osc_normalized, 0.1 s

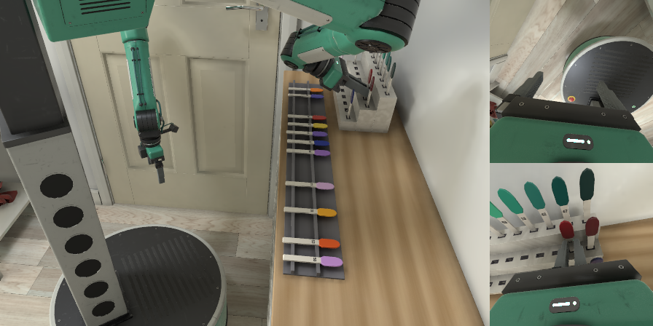R 650 -185 930, 73 -50 -47, -57 -82 0, 11. L 175 253 526, 0 0 -100, -2 -100 0, 110. Camera -77 -839 1412, 39 68 -62, 88 -48 1

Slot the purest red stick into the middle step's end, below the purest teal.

[0.001, -0.005, -0.001, 0.000, 0.000, 0.000, 0.53, 0.000, 0.000, 0.000, 0.000, 0.000, 0.000, -1.00]
